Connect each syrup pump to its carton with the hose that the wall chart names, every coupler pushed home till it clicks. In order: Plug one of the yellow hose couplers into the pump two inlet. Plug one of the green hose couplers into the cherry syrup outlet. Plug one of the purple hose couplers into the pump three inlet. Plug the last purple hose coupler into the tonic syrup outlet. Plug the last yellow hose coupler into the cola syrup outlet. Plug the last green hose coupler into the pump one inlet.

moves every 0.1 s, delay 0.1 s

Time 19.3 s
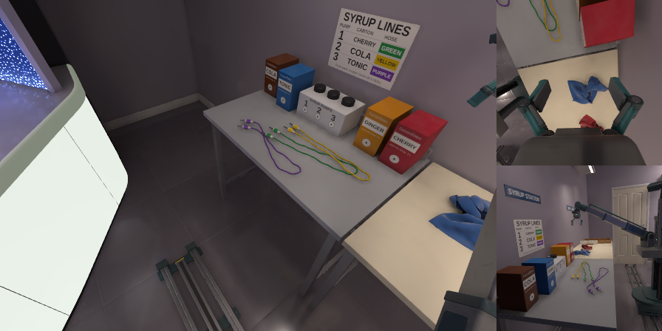C546 R660580389489597523589499545096e653535357 E553545

hold
B500502500
B500508500
B500516500
B500525500
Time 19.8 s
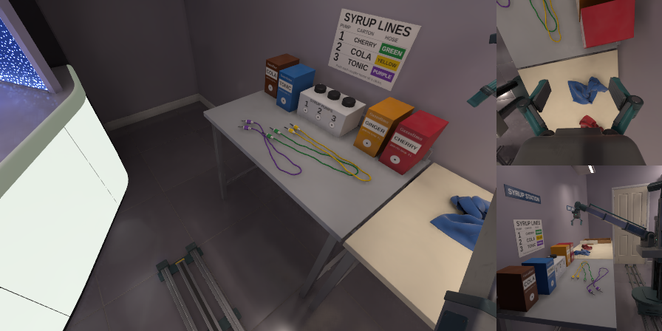C545 R660580389489597524589499545096e653536357 E553545

B500533500
B501541500
B501548500
B500553500
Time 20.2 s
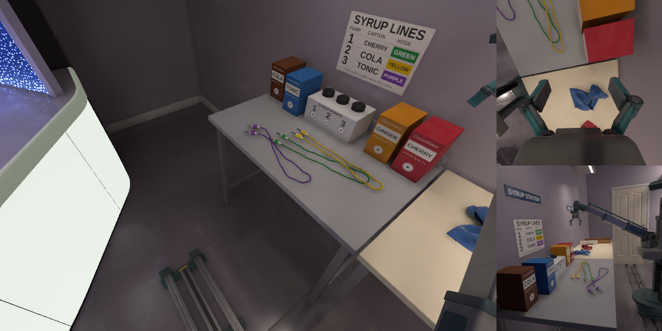C546 R660580389489597524589499545096e654535355 E553545

B500558500
B501563500
B501567500
B501570500
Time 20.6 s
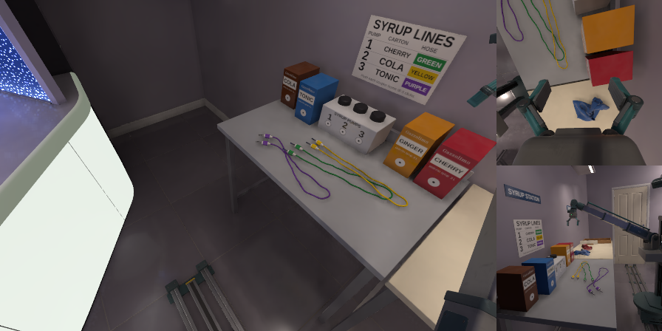C546 R660580389489597523589499545096e655535355 E553545

B501572500
B500573500
B500572500
B501571500
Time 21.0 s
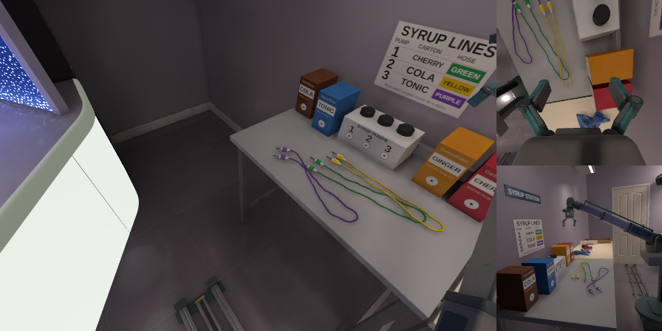C546 R660580389489597523589499545096e655535354 E553545

B501569500
B501567500
B501563500
B500558500
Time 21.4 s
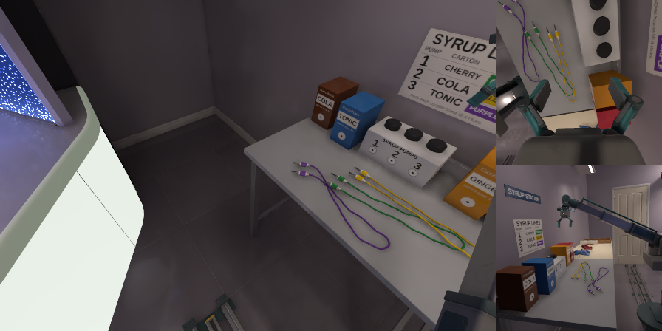C546 R660579389489597523589499545096e655535355 E553545

B500552500
B501545500
B500538500
B500531500
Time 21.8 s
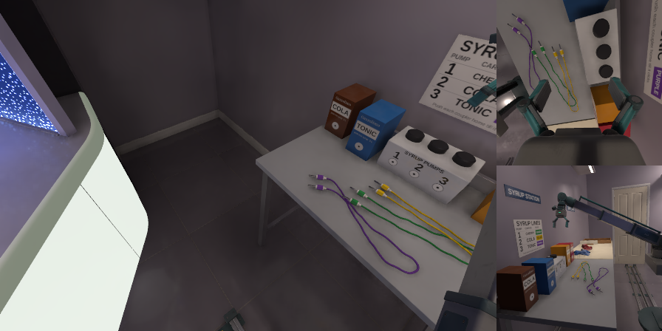C546 R660580389489597523589499545096e654535355 E553545

B501524500
B500516500
hold
hold
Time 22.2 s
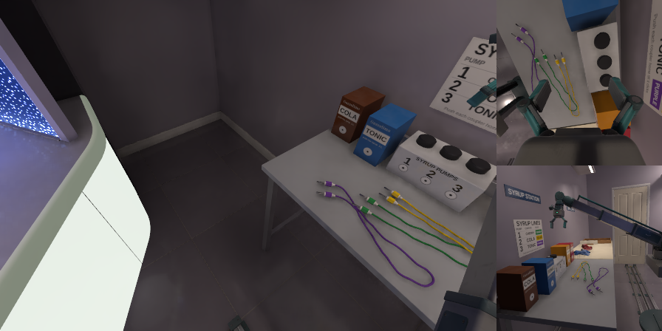C546 R660580389489597523589499545096e653535357 E553545

hold
hold
hold
hold
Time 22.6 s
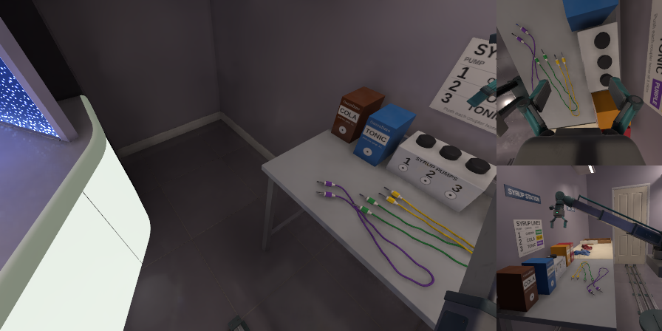C546 R660580389489597523589499545096e653535357 E553545

hold
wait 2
E487500
E460499
E425498
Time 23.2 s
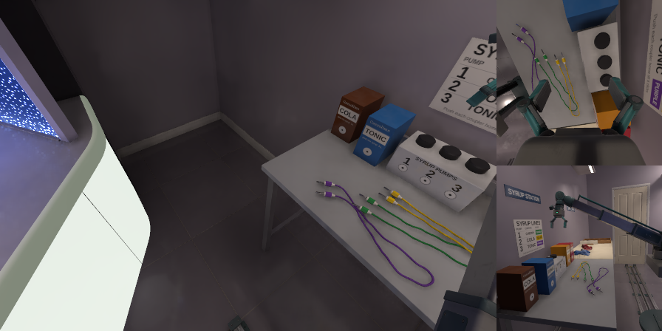C546 R660580389489597523589499545096e653535358 E553545

E393498
E372498
E366497
E376497
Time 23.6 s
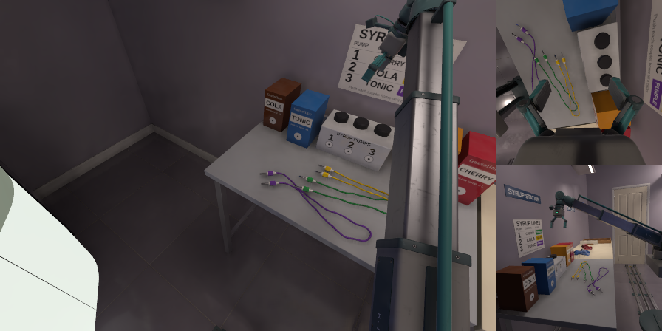C545 R587580438481597518565499576096e592536406 E531545

E402498
E438499
hold
hold
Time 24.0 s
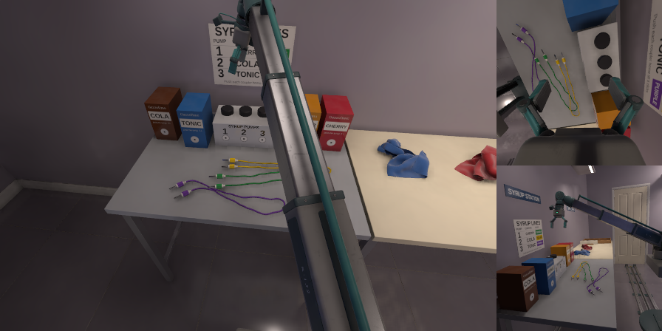C545 R485580455475597507525499597096e504536429 E504544

hold
hold
hold
hold
R504512496500499502460
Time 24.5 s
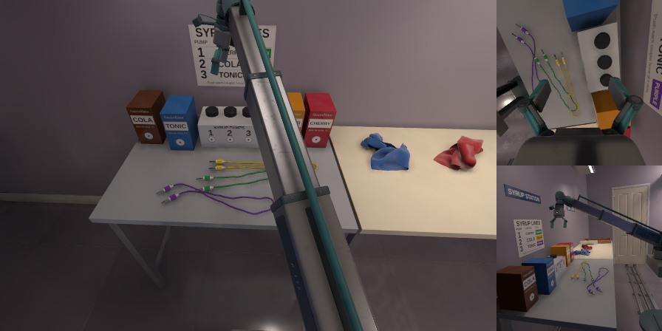C545 R475580454475597506521499598096e495536429 E502544

R508525491500498504460
R513542485501497507460
R516552481501497510500
R517558479501496512460
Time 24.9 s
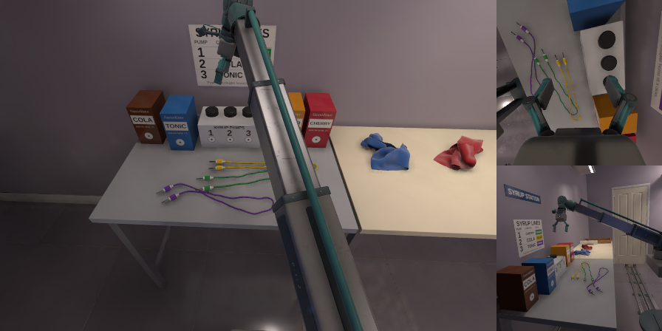C545 R478589451470595506519499598082e499543427 E502544

R516560478501496513460
R515561478501495514469
R513562478501495515500
R512562479501495515500
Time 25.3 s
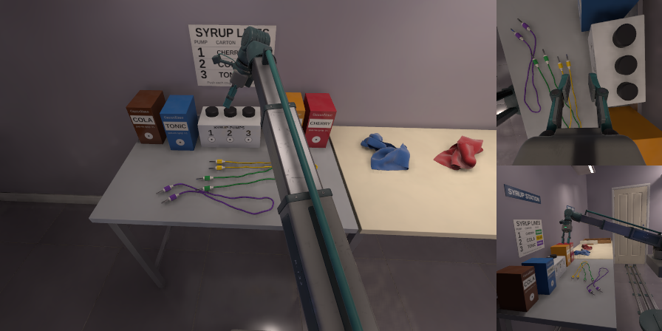C545 R483609444456589506514501599030e511564418 E502544

R510563480501495515500
R508563481501495515500
R506564481501495514500
R501564482501495514500
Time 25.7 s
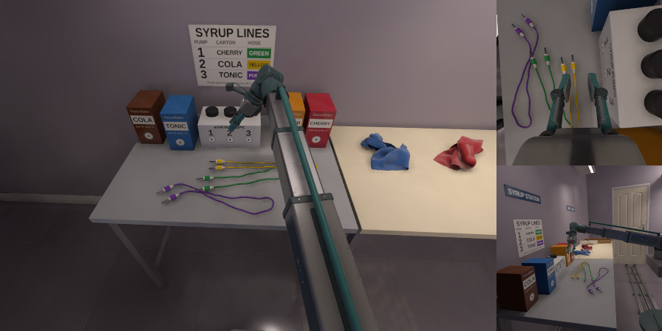C545 R486631437440580503507501600030e522587412 E502544

R497563484501495513500
R491558487501496512500
R487551490501496510500
R487538494501498507500
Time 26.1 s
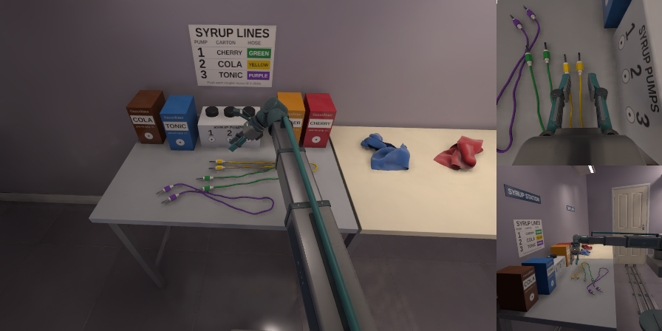C545 R485649432430571501502501600030e528611407 E502544

R488527497501498504500
R492515499
R495508499
hold
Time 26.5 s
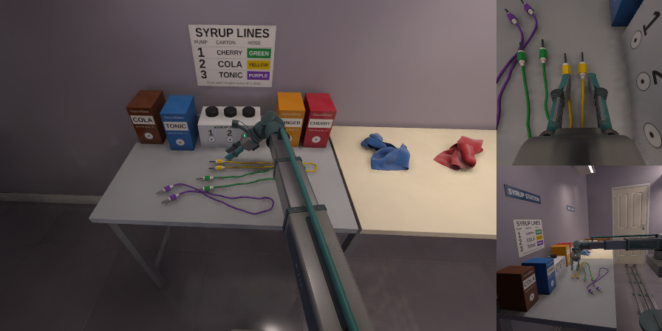C545 R481660431425566500500500600030e527623406 E502544

hold
hold
R491503503
R482507505500501501500
R474513507
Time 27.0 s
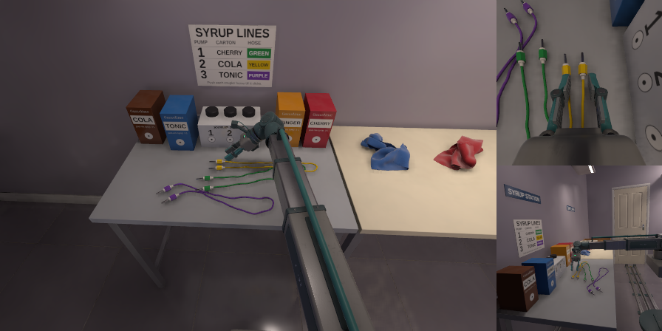C545 R481661431425566500500500600030e526624406 E502544

R474517507
R482520505499501500500
R490520503
R496516501
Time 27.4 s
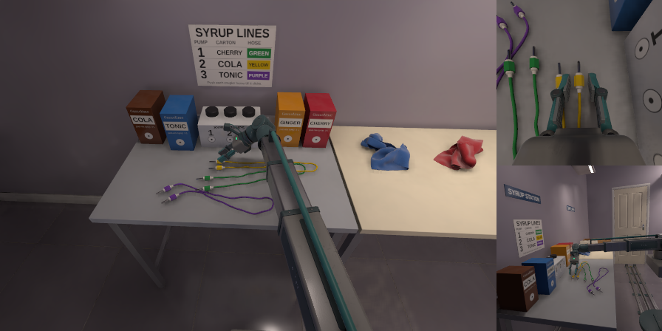C545 R472666433425566500500500600030e519628408 E502544

R499511500
hold
R500503500
hold
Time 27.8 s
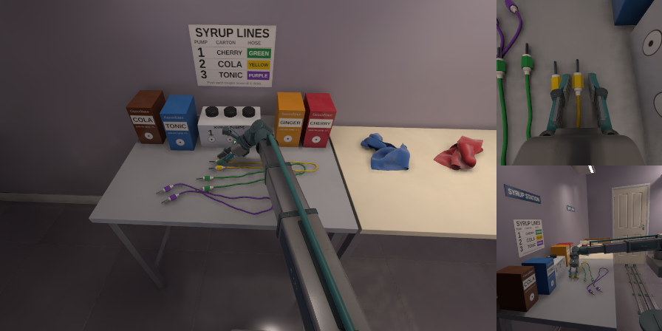C545 R471671433425566500501501600030e518632409 E502544

R500500500500500500470
hold
hold
hold
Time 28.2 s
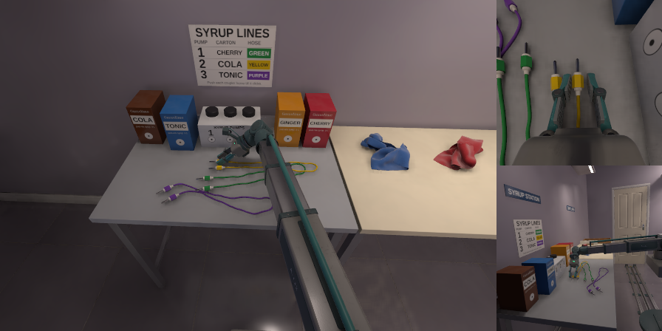C545 R471671433425566500501501600022e518632409 E502544

hold
hold
hold
hold
R500494500502503501500
